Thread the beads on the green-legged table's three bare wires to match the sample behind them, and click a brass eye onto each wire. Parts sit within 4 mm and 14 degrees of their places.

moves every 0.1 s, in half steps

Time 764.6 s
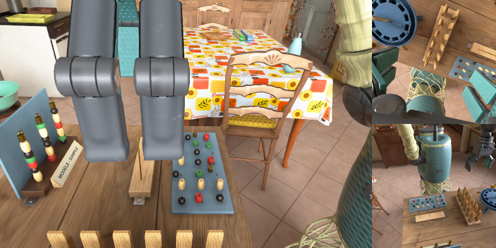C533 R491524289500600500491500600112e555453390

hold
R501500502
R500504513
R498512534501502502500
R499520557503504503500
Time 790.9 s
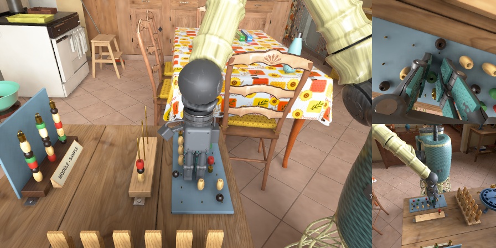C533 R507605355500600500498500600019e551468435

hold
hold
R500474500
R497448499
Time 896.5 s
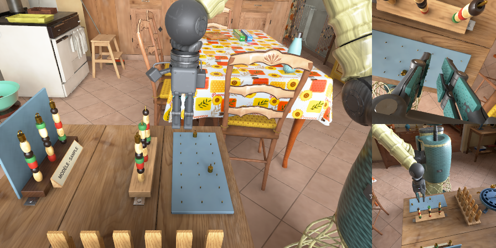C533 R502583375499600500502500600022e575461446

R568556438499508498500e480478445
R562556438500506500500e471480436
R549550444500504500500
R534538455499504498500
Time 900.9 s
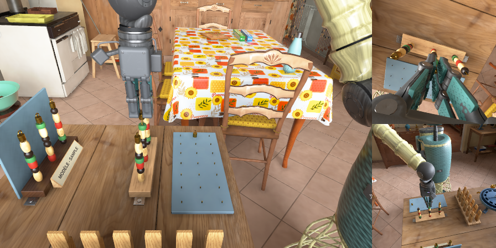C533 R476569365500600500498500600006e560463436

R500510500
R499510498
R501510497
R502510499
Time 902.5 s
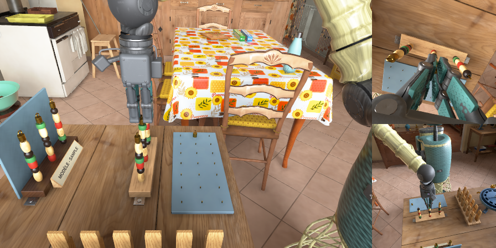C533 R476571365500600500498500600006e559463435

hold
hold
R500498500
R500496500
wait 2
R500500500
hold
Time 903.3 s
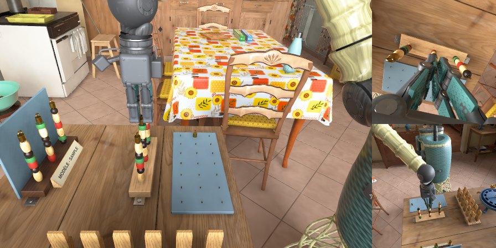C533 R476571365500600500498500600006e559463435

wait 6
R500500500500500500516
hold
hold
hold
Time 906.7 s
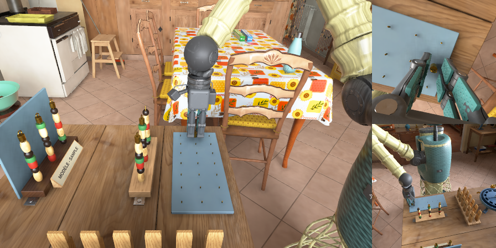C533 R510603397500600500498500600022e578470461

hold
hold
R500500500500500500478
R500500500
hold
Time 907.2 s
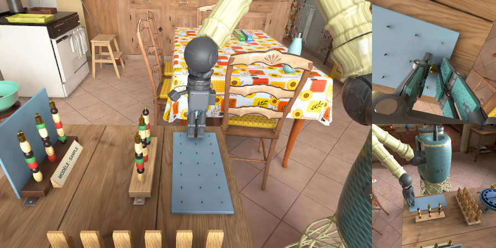C533 R510604397500600500498500600010e578470461

hold
hold
hold
hold
hold
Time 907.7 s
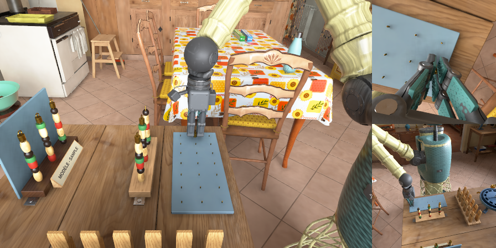C533 R510603397500600500498500600006e578470461

R500476500
R497450497
R482426489e528490503
R462416481e513490496
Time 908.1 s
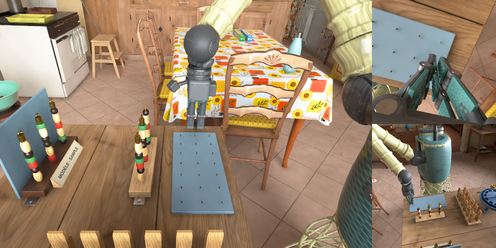C533 R509594396500600500498500600006e583468462

R444418476e496488482
R436422472e483488474
R431428468e471488469
R426434467e463488464
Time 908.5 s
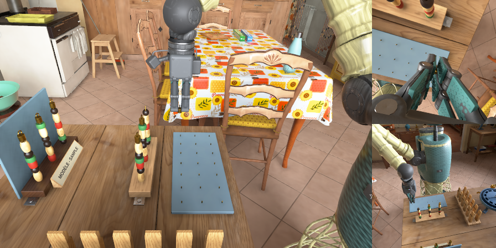C533 R496577391500600500498500600006e580466457

R421442464e455490460
R421452464e450494457
R429472468e452498461
R446490475e458502467
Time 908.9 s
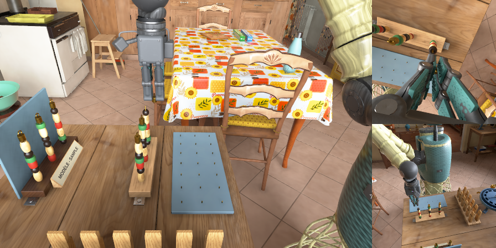C533 R479567384501600500498500600006e570464448

R470498486e476502483
R490500495e492502496
hold
hold
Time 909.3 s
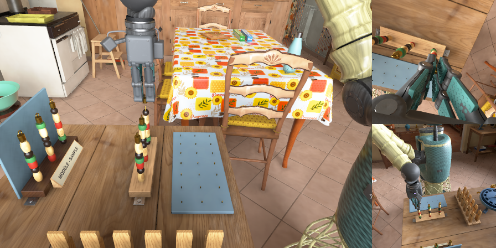C533 R476567383500600500498500600006e567465446

hold
R499504498
R500508500
R500510500
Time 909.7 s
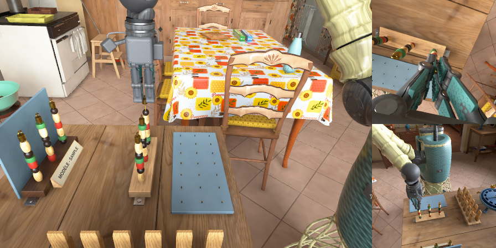C533 R475568382500600500498500600006e567465446

R502510499
R502510499
R499510498
R499510498
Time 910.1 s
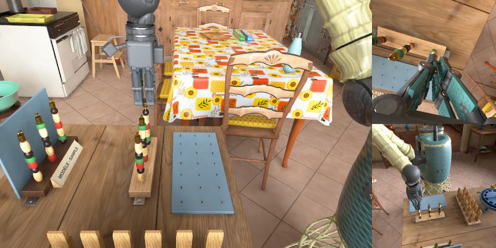C533 R475570382500600500498500600006e566465445

R500510500
R500510500
R500512500
R500514500
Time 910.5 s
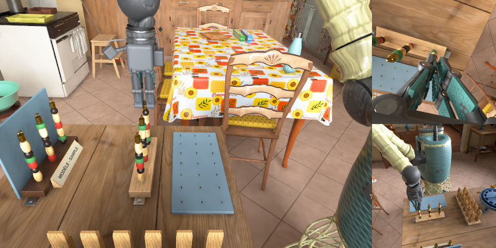C533 R475571382500600500498500600006e565465445

R500518500
R500522500
R500526500
R500530500
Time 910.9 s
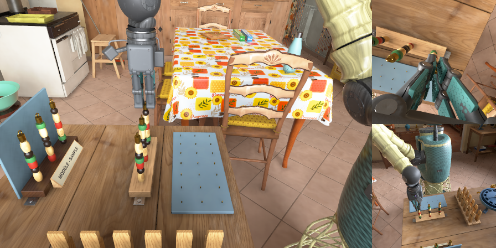C533 R475572382499600500498500600006e565465445

R500536500
R498502501
hold
hold
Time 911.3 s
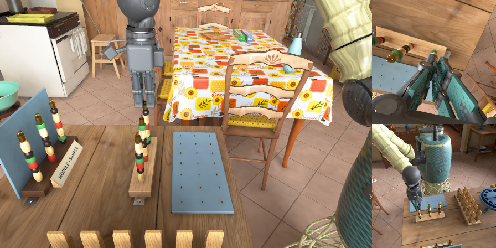C533 R475572382500600500498500600006e566465445

hold
hold
hold
R499498498
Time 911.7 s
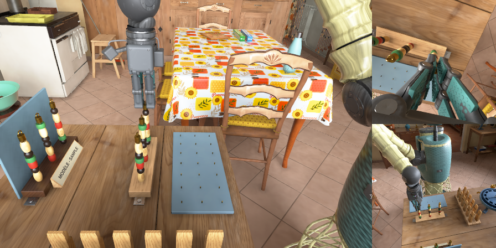C533 R475572382500600500498500600006e565465445

R500496500
hold
hold
R500498500
hold
hold
hold
R500500500
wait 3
R500500500500500500524
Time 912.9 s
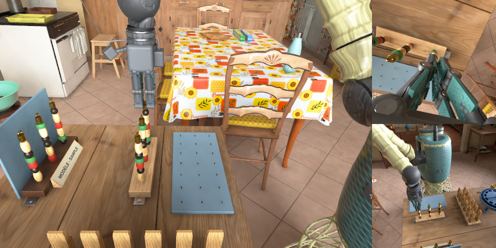C533 R475572382500600500498500600006e566465445

hold
hold
hold
R501494497500500500510
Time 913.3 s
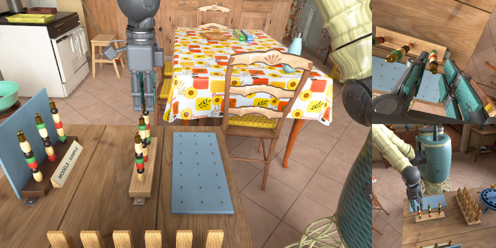C533 R475572383500600500498500600030e566465445

R504474499
R508450499
R523430499e540482506
R540422500502500499500e555482514
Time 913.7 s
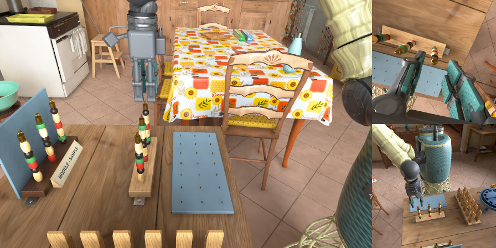C533 R478563383500600499497501600040e571462445

R563434501e567482520
R578454502e571484525
R572472502e559492527
R552486500e535508531
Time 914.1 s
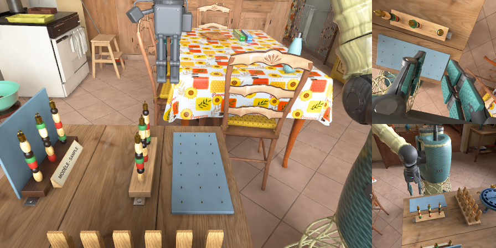C533 R492552383499600500497500600040e585459450

R525496500e514512523
hold
hold
hold
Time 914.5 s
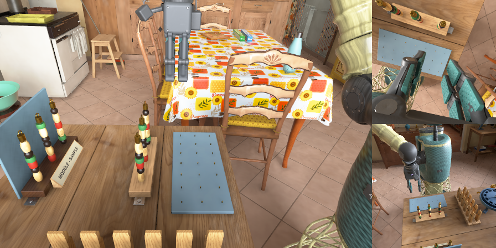C533 R495551383500600500497500600040e587461453

hold
hold
hold
hold
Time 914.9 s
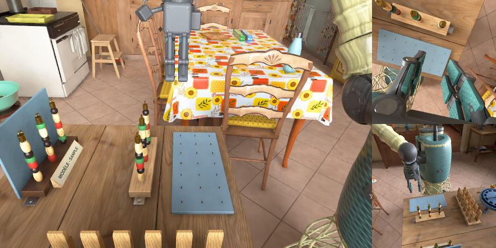C533 R495551383500600500497500600040e587461453

hold
hold
hold
hold
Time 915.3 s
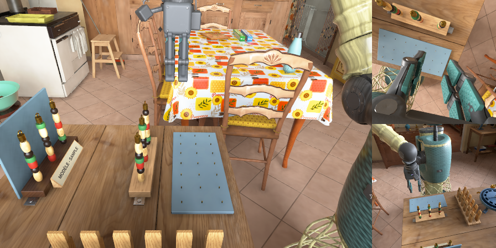C533 R495551383500600500497500600040e587461453

hold
hold
hold
hold
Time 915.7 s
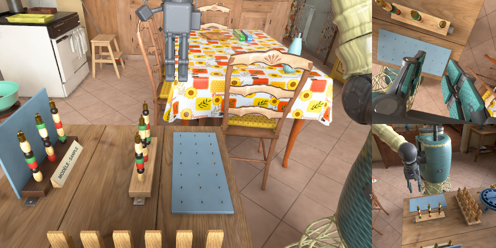C533 R495551383500600500497500600040e587461453

done
